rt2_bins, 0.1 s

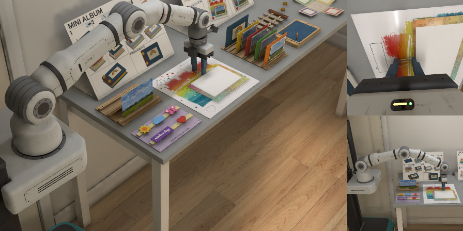R 794 4 17, 0 -8 -100, 4 -100 8, 36. Base. Camera -566 -1176 1286, 55 53 -64, 70 -71 1

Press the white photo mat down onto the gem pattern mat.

0 128 128 128 128 128 128 154 128 128 128
